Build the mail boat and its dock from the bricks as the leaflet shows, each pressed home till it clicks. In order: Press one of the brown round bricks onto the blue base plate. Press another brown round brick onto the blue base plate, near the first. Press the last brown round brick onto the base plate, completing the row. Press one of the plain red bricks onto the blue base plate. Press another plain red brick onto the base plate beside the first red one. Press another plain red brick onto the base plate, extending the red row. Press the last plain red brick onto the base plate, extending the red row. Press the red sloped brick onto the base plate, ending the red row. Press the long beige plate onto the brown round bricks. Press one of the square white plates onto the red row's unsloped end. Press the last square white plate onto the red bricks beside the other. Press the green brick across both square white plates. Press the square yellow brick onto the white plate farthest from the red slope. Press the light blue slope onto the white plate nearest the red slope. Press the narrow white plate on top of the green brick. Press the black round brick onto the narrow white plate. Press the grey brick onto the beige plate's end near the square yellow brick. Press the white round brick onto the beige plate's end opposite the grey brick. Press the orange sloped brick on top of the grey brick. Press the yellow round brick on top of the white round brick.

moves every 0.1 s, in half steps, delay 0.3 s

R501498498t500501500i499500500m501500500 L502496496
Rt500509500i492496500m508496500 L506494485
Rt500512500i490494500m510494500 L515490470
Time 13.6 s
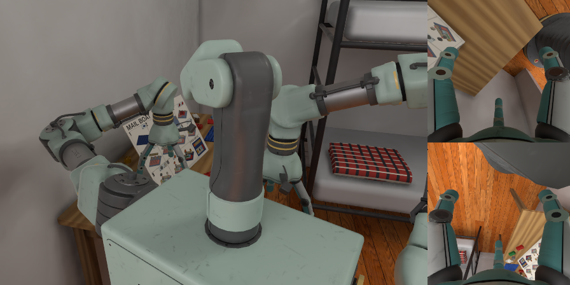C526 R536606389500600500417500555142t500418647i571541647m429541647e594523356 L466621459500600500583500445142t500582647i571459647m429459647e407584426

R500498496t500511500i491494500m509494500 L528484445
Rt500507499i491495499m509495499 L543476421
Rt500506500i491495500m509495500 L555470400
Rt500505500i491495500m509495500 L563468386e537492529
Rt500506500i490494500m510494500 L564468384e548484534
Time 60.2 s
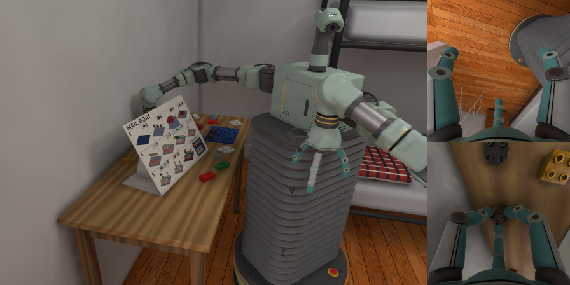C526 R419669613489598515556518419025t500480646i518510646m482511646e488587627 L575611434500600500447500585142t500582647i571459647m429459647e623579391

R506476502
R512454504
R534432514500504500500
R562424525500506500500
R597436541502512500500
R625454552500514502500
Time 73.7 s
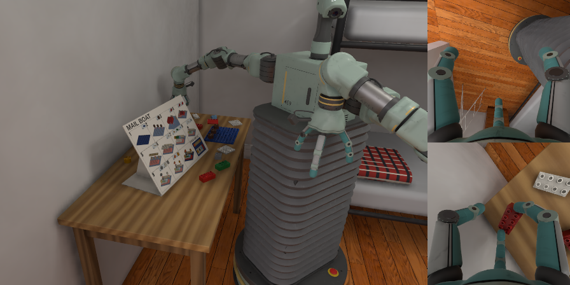C526 R451653705496586550507550414064t500464646i534518647m465527648e513574651 L575597434500600500447500585142t500582647i571459647m429459647e623568391

Ri489500498m515492496 L504476500
Ri488500498m516491496
Rm516490496
R502496500i487501498m516489495
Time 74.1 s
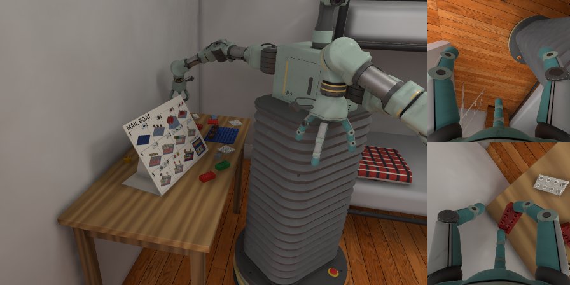C526 R451645705496587550506550414063t500464646i534517647m465526647e513566651 L575590434500600500447500585142t500582647i571459647m429459647e623559391

Rm517490495
Ri486501498m518492495
Ri486501497m519494495
Ri485501497m520495495
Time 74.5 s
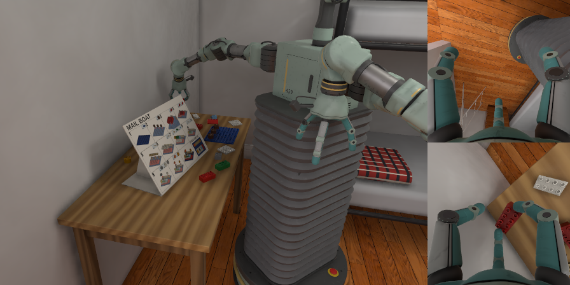C526 R451645705496586550507550414061t500464646i534518647m464519647e512564651 L575589434500600500447500585142t500582647i571459647m429459647e623558391

B499500496
Rm520496494 B497500484
Ri483499496m521497494 B494500469
B491500454
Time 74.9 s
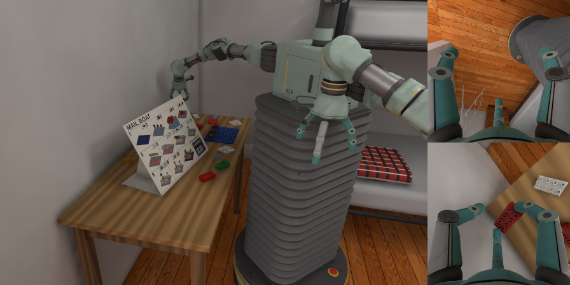C526 R451645705496586550507550414061t500464646i535520647m465516647e512564651 L575589434500600500447500585142t500582647i571459647m429459647e623558391

Ri482498496m522497494 B488500442
Ri481497496m522498494 B487500431
Rm523498493 B486500425
Ri480497495m523499493 B485500421
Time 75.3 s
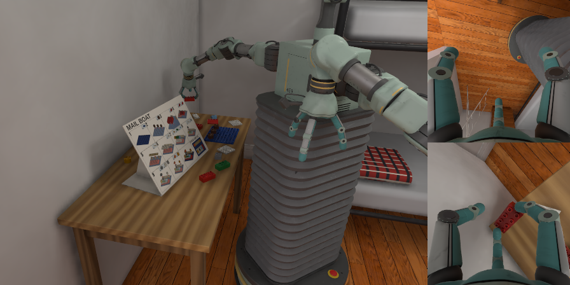C526 R470645720501586550498550414061t500464646i535520647m465516647e523564658 L567589438500600500455500589142t500582647i571459647m429459647e614558391

Rm524499493 B484500421
Ri479496495 B485500424
Ri478496495m525498493 B487500431
B489500441
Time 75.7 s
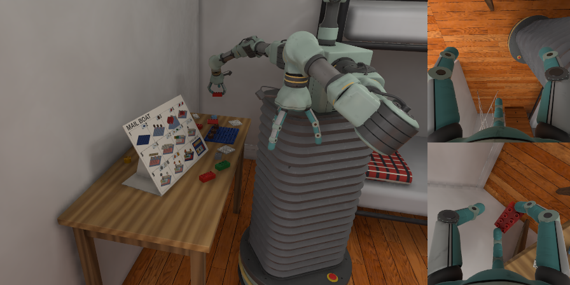C526 R517645746511586549480550416061t500464646i535520647m465517647e555564674 L553589450500600500475500597142t500582647i571459647m429459647e590558394

Ri477496494m525497492 B491500453
Ri476496494m526497492 B493499468
B497500483
Ri475496494m526496491
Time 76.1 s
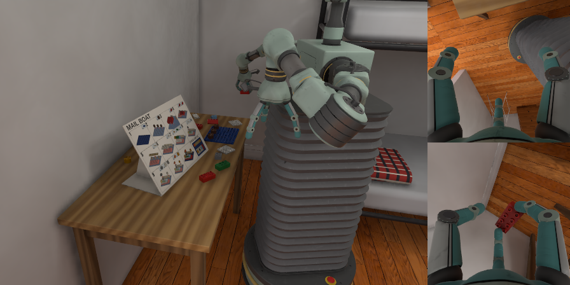C526 R562645761520587546465550421062t500464646i536519647m466519647e588564683 L543589463500600500493500600142t500582647i571459647m429459647e568558402

Ri474496494m527495491
hold
Ri473497493
Rm528494490 L504498500
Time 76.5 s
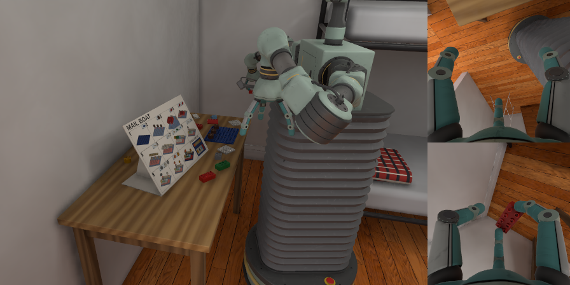C526 R573645763522587545462550422062t500464646i536519647m466520647e598564684 L541589467500600500497500600142t500582647i571459647m429459647e561558405

Ri472497493
Rm529494490
Ri471498492m529493489
Rm530493489
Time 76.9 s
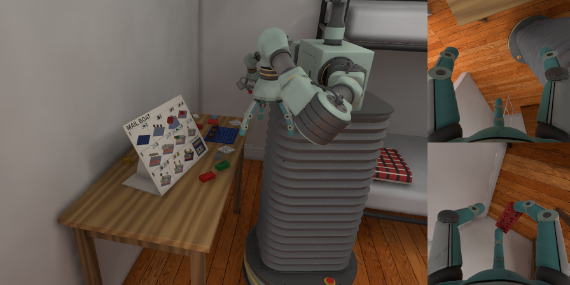C526 R573645763522586545462550422061t500464646i535518647m465520647e598564684 L541589466500600500497500600142t500582647i571459647m429459647e561558405

Ri471498492
Rm531492488
Ri470498491m532492488
hold
R501492495i469499491m533491487
R498476485
R491462466500498500500
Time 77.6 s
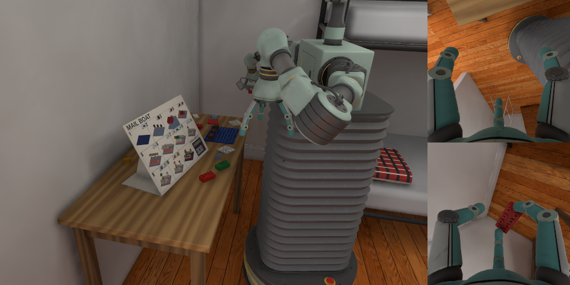C526 R573645763522586545462550422061t500464646i535518647m465520647e598564684 L541589466500600500497500600142t500582647i571459647m429459647e561558405

R479460431500496500500i468499490m534491486
R467468396501494502500
R454486364501492502500m535490486
R446500346501492502500i467498490m536490485
